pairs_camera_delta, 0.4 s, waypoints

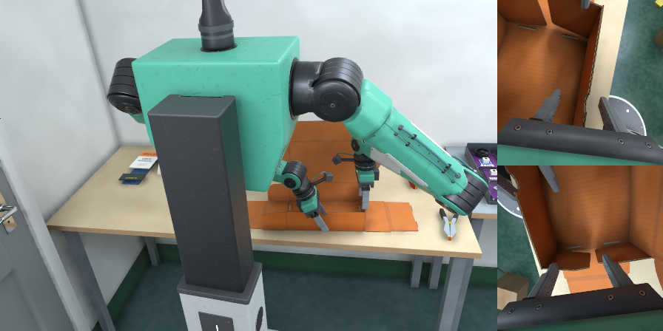R 389 113 1405, 9 89 44, 12 -45 89, 76. L 255 188 1397, 53 76 38, -12 51 -85, 66. Base. Camera 925, -9 -86 -50

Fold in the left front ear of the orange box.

R: position x=+0 y=+8 z=+3 rotation rx=+0.3 ry=+0.0 rz=+0.2 grip=+1 | L: position x=-69 y=-8 z=+12 rotation rx=+2.4 ry=-9.8 rz=+16.4 | base forward=+0 left=+0 turn_left=+0.0
